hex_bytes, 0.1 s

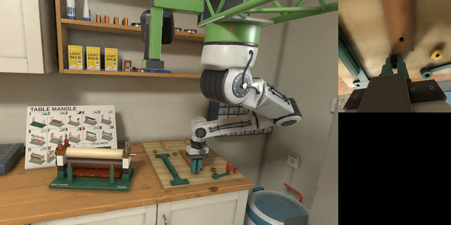R 154 497 917, 0 100 0, 96 0 28, 16. Base. Camera 1423, 1 23 97, 100 -6 0

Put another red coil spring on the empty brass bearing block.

8077F67A6800800800E85800800800
